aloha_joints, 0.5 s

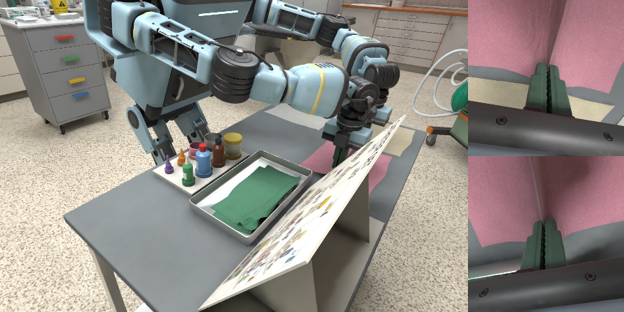R joints 99 -3 -86 48 74 -83 -37, 586 19 41, -1 0 -100, 100 -1 -1, 2. L joints 103 30 -94 73 82 -78 -46, 590 209 42, -1 1 -100, -100 1 1, 2. Torso joints 411. Base. Camera 745 -672 472, -51 67 -54, 78 62 3
[1.799, 0.527, -1.634, 1.272, 1.432, -1.355, -0.812, 0.02, 1.730, -0.061, -1.507, 0.839, 1.299, -1.441, -0.649, 0.02, 0.411, 0.000, 0.000, 0.000]

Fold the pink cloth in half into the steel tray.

[1.921, 0.578, -1.616, 1.397, 1.502, -1.466, -0.754, 0.01, 1.827, 0.002, -1.450, 1.008, 1.337, -1.579, -0.572, 0.00, 0.411, 0.000, 0.000, 0.000]
